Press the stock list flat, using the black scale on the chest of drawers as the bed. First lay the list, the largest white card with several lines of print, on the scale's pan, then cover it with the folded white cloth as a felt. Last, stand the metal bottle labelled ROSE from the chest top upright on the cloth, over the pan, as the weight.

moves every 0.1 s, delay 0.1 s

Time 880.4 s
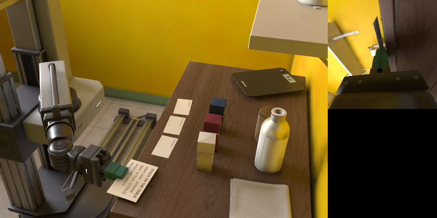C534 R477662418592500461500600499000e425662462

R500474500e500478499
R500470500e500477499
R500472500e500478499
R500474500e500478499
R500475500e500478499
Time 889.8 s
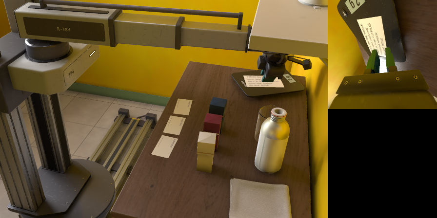C534 R589649522500588547498547412018e564606504

R500473500e499478500
R500472500e500478499
R500472500e500478499
R500472500e500477500
R500475500e500478501
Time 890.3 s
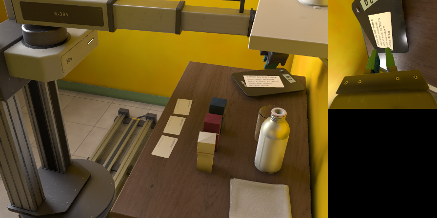C534 R589636522500588548498548412018e564593504

R500480500e500478503
R500488500e500487502
hold
hold
R490501493499500499540
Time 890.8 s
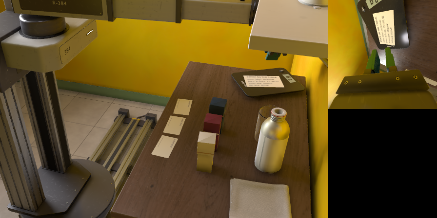C534 R589631522500589546498546411018e564587505

R478501485498501498540
R466502477497502498540
R459503470496502498540
R456503465495502497540
R457503463494503497540
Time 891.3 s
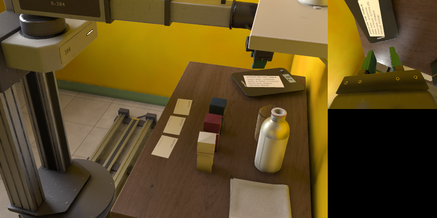C534 R571632509506591541498541409044e544587496

R460503461494503497500
R463503459494503497500
R466503456494503497500
R468503454494503497500
R472503451493503497500
